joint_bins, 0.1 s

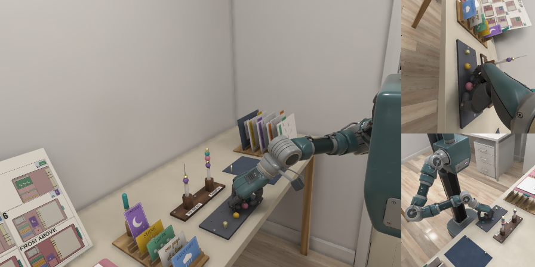R joints 24 56 -49 132 32 -61 4, 424 -107 -3, 27 -17 -95, 57 82 1, 18, tips 17 23 106, 17 70 107, 6 43 74, -10 41 66, -22 39 60. Torso joints 611. Base. Camera 91 488 480, 60 -74 -32, -79 -61 -8

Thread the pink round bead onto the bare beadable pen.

128 128 128 128 128 128 128 38 129 132 128 129 125 128 128 128 128 128 128 128 128 128 128 128 128 128 128
